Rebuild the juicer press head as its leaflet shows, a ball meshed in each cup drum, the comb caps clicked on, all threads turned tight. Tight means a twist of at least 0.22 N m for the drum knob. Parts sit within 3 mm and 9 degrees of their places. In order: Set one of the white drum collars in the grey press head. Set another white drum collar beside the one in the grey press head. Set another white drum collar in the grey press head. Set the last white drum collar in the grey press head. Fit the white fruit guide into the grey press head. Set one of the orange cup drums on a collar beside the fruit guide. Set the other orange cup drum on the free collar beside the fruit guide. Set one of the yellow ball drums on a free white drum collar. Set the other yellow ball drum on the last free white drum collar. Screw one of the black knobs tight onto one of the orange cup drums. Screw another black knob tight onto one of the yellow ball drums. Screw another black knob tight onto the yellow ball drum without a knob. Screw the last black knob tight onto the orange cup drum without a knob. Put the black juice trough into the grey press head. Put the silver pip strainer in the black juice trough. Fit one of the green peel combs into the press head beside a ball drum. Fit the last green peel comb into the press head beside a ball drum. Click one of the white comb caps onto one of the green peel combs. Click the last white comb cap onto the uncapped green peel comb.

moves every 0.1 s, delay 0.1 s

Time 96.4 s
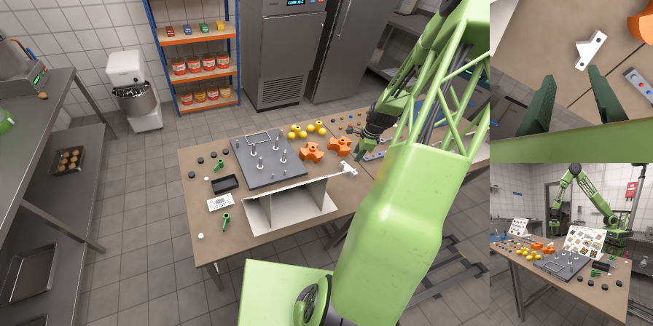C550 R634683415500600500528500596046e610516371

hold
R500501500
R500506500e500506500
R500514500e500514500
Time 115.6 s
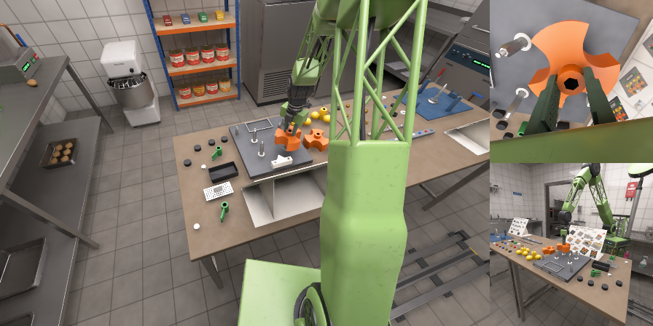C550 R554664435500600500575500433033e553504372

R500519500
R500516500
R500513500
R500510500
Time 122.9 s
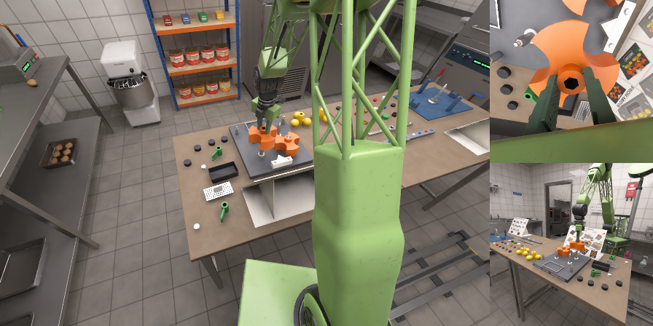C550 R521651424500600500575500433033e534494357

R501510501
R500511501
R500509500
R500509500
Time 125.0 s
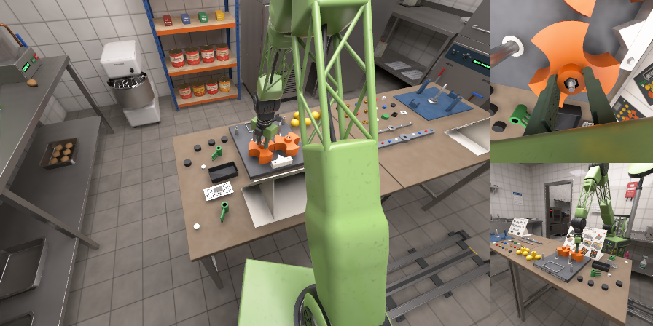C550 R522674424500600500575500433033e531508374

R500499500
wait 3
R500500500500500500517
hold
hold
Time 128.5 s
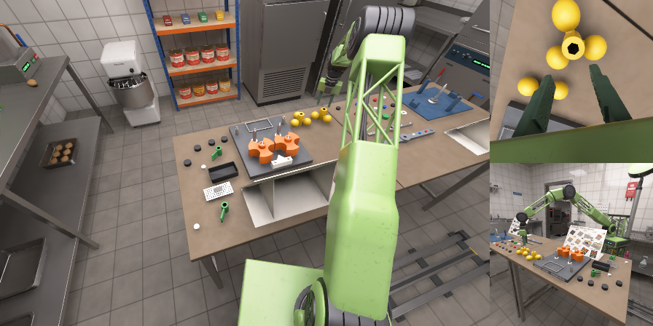C550 R614670503500600499589500454050e589551406

R506500505
R501500501
hold
hold
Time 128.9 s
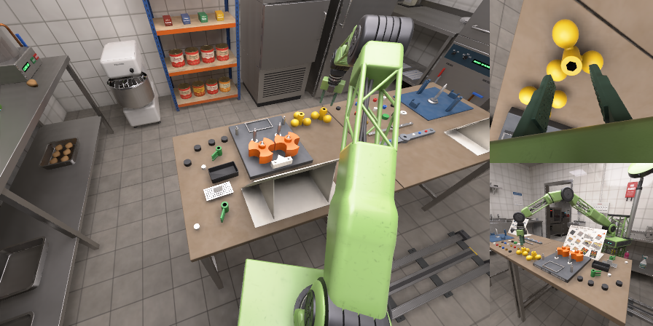C550 R618671507500600500589500455050e592555407

R500509500
R500518500
R500524500
R500523499
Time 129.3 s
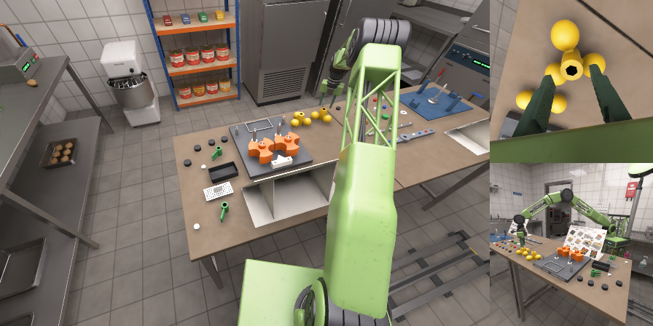C550 R618676507500600500589500455050e592557408

R500520499
R500517500
R500510500
hold
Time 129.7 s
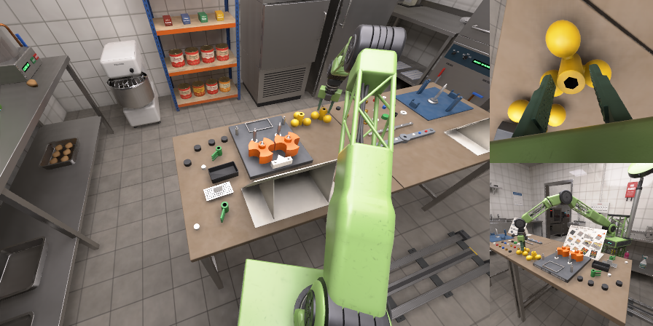C550 R618684506500600500589500455050e593561410

hold
hold
R500500500500500500460
R500500500500500500460
R500500500500500500460
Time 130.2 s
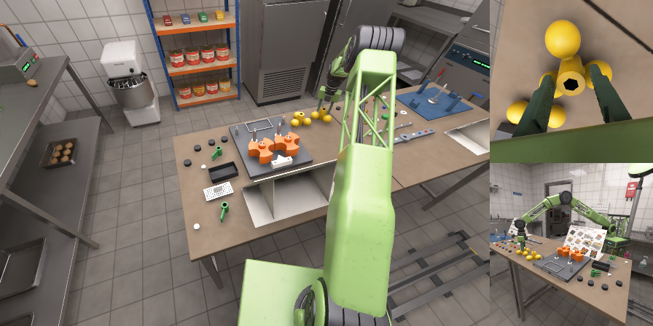C550 R618684506500600500589500455050e593562410

R500500500500500500464
hold
hold
R500499500
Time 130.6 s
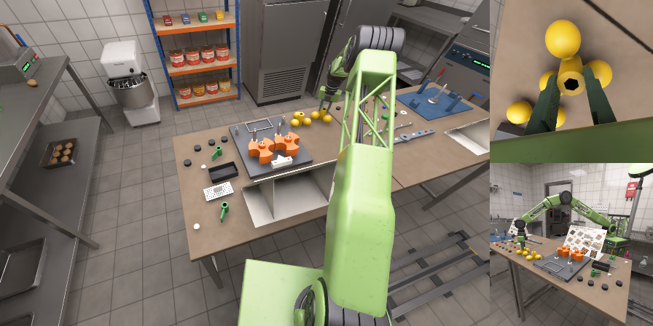C550 R618684506500600500589500455033e593562410

R500493500
R499484500
R496472498
R491464494500501500500
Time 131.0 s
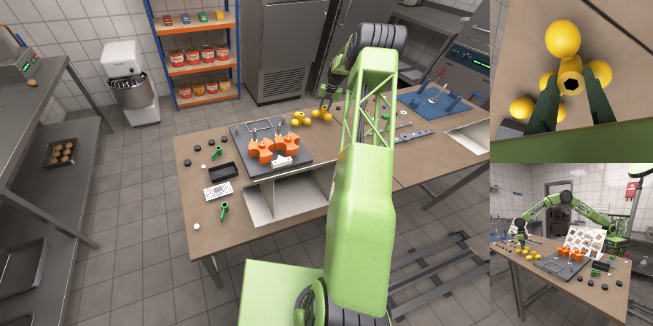C550 R617680506500600500589500455033e592560410

R482460488500502500500
R473462481499503500500
R466468478499504500500
R462474476500504500500
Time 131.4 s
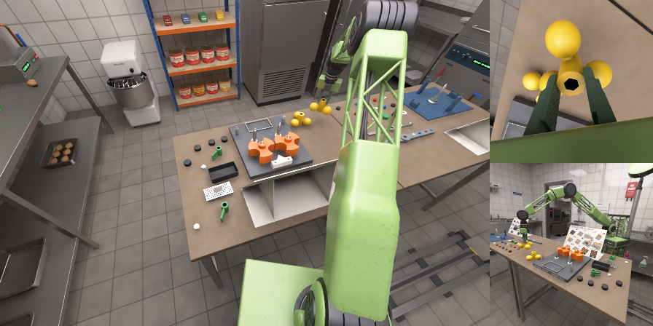C550 R608664500500600500588500452033e587546403

R461478474500504500500
R460481472499504500500
R458484472499504500500
R458487472500504500500
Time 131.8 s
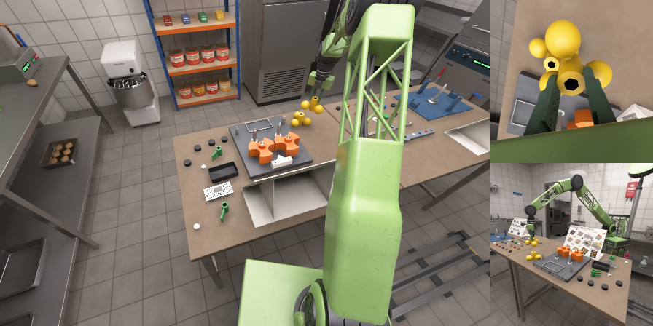C550 R592656489500600500585500447033e577531395

R458489472500504500500
R457490472499505500500
R457492472499505500500
R457493471500504501500
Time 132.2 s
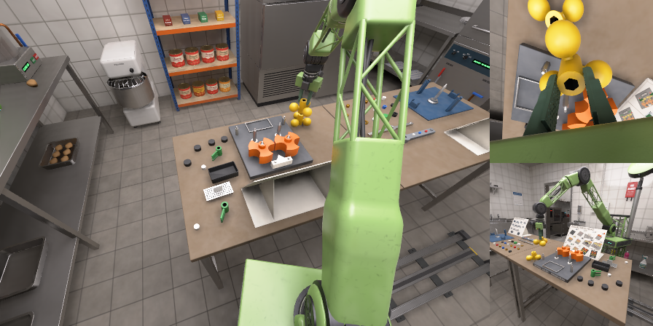C550 R573651477501600499581499441033e566519386

R458495471500504501500
R458497472500504500500
R461499475499504500500
R467501478499504500500
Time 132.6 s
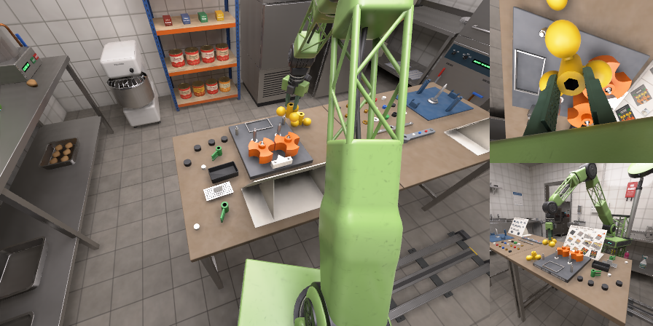C550 R555650465500600500577500436033e556511379

R477503484
R485504490500501500500
R493503496
hold
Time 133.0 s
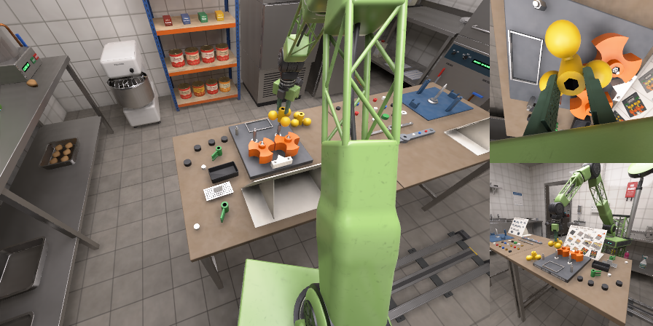C550 R546651459501600500575499434033e549508376

hold
hold
R500505500
R500510500500500501500
R500512500
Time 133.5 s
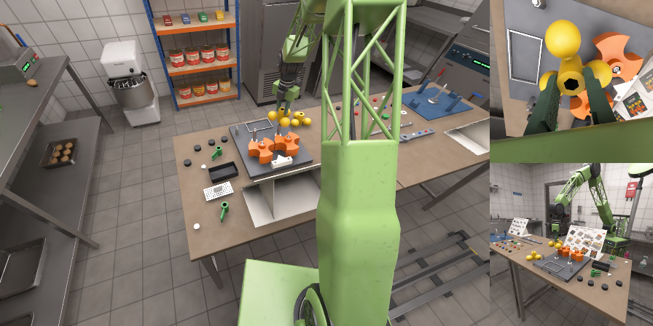C550 R546652459500600499575499434033e549508376

R501510500
R500509500
R500509500
R500509500
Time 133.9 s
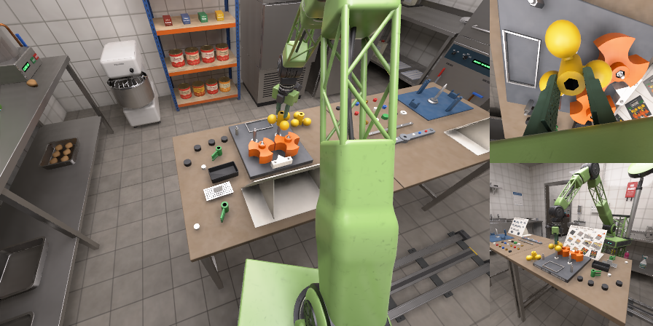C550 R546657459500600499575500434033e549511379

R500509500
R500510500
R500510500
R500511500
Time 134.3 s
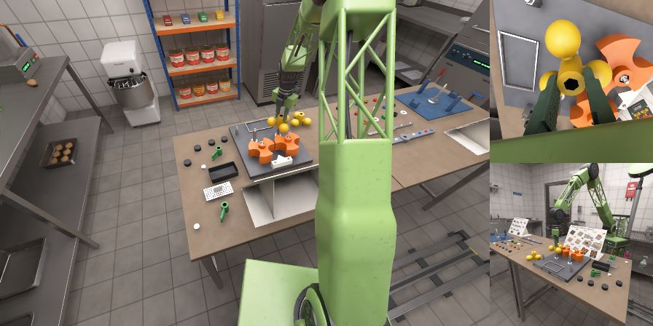C550 R546661459500600499575500434033e549513381

R500512500
R500514500
R500516500
R500517500
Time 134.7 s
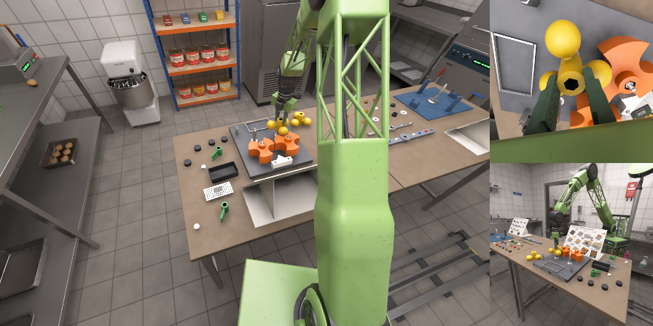C550 R546667459500600499575500434033e549516384

R500517500
R500513500
R500509500
R500505500
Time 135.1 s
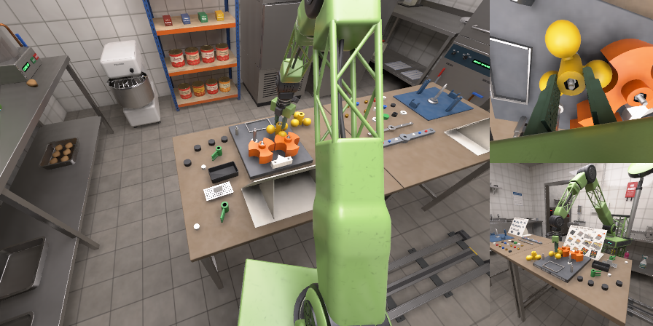C550 R546674459500600499575500434033e549520388

hold
hold
R500500500
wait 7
R500500500500500500517
